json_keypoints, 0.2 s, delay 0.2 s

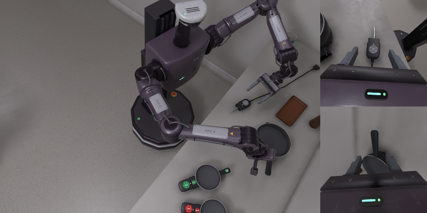R 696 -13 952, 41 46 -79, -67 -43 -60, 63. L 436 233 908, -12 -69 -72, -98 18 0, 80. Base. Camera 566 -601 1987, -32 32 -89, 63 77 5
{"right": {"points": [647.3, -68.8, 1046.3, 723.9, 4.7, 976.7, 668.2, -31.4, 926.8]}, "left": {"points": [451.2, 314.9, 993.7, 387.1, 241.6, 907.4, 485.8, 223.5, 907.9]}, "base": [0.0, 0.0, 0.000]}

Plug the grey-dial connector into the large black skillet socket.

{"right": {"points": [649.4, -67.3, 1041.6, 726.0, 6.2, 971.9, 670.3, -29.8, 922.1]}, "left": {"points": [450.5, 312.3, 990.5, 386.0, 239.3, 904.3, 484.7, 221.2, 904.2]}, "base": [0.2, 0.0, 0.000]}
